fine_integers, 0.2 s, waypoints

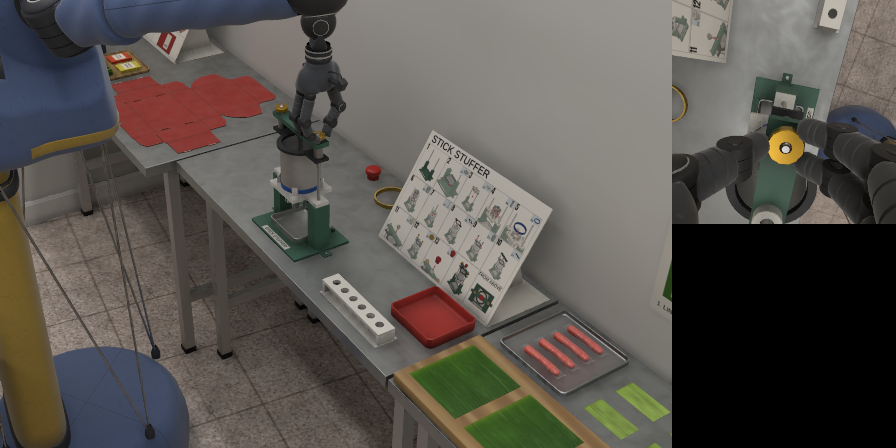R 589 -296 326, 0 -1 -100, -97 -25 0, 20, tips 0 -23 177, 15 20 178, -15 20 178. Base. Camera -200 -2009 1330, 36 75 -56, 90 -43 1
58888,-29587,32586,24812,-19197,75,2049,0,-2309,17666,1517,1984,17811,-1517,1995,17769,0,0,0

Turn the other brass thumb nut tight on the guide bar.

58839,-29592,32585,20316,-23892,29,558,0,-984,17181,1517,859,17449,-1517,1084,17464,-2,3,-2
